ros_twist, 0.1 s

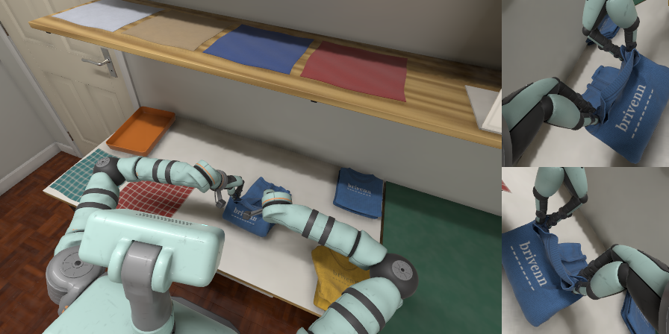R 528 -65 929, 6 2 -100, 94 33 6, 1, tips 13 29 105, 18 43 106, 4 43 105. L 535 50 929, 6 -3 -100, -89 45 -7, 0, tips 14 -32 106, 18 -43 106, 4 -42 105. Base. Camera 61 -162 1641, 64 22 -74, 38 -92 5

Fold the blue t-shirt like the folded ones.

right_twist: {linear: {x: -0.004, y: -0.001, z: 0.003}, angular: {x: 0.00, y: 0.00, z: 0.00}}
right_gripper: {position: 0.000}
right_thumb: {thumb_x: 0.000, thumb_y: 0.000, thumb_z: 0.000}
right_index: {index_x: 0.000, index_y: 0.000, index_z: 0.000}
right_middle: {middle_x: 0.000, middle_y: 0.000, middle_z: 0.000}
left_twist: {linear: {x: -0.004, y: -0.001, z: 0.003}, angular: {x: 0.00, y: 0.00, z: 0.00}}
left_gripper: {position: 0.000}
left_thumb: {thumb_x: 0.000, thumb_y: 0.000, thumb_z: 0.000}
left_index: {index_x: 0.000, index_y: 0.000, index_z: 0.000}
left_middle: {middle_x: 0.000, middle_y: 0.000, middle_z: 0.000}
cmd_vel: {linear: {x: 0.171, y: -0.018}, angular: {z: 0.01}}
